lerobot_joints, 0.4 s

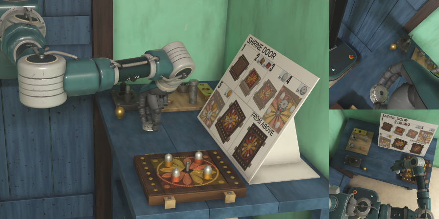R joints 77 88 -77 107 126 -84 -83, 368 -322 93, 0 0 -100, -17 99 0, 34, tips 15 20 124, 24 70 125, 6 69 125, -9 41 57, -21 40 52. Torso joints 592. Base. Camera 45 -1595 653, 25 89 -37, 97 -26 3
{"j1.pos": 76.8, "j2.pos": 88.3, "j3.pos": -76.9, "j4.pos": 107.4, "j5.pos": 126.3, "j6.pos": -84.4, "j7.pos": -82.6, "grip.pos": 36, "thumb_x.pos": 14.5, "thumb_y.pos": 20.0, "thumb_z.pos": 124.2, "index_x.pos": 23.9, "index_y.pos": 70.1, "index_z.pos": 125.4, "middle_x.pos": 6.2, "middle_y.pos": 68.7, "middle_z.pos": 124.8, "ring_x.pos": -9.3, "ring_y.pos": 40.7, "ring_z.pos": 57.4, "little_x.pos": -21.0, "little_y.pos": 40.3, "little_z.pos": 52.3, "t1.pos": 591.9, "forward.pos": 0.0, "left.pos": 0.0, "turn_left.pos": 0.0}

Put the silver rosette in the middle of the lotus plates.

{"j1.pos": 76.1, "j2.pos": 83.2, "j3.pos": -74.5, "j4.pos": 83.1, "j5.pos": 124.4, "j6.pos": -97.8, "j7.pos": -97.4, "grip.pos": 20, "thumb_x.pos": 15.6, "thumb_y.pos": 34.3, "thumb_z.pos": 121.6, "index_x.pos": 22.5, "index_y.pos": 61.1, "index_z.pos": 123.4, "middle_x.pos": 6.0, "middle_y.pos": 62.6, "middle_z.pos": 122.9, "ring_x.pos": -9.9, "ring_y.pos": 41.4, "ring_z.pos": 56.6, "little_x.pos": -21.1, "little_y.pos": 41.4, "little_z.pos": 51.1, "t1.pos": 591.9, "forward.pos": 0.0, "left.pos": 0.0, "turn_left.pos": 0.0}
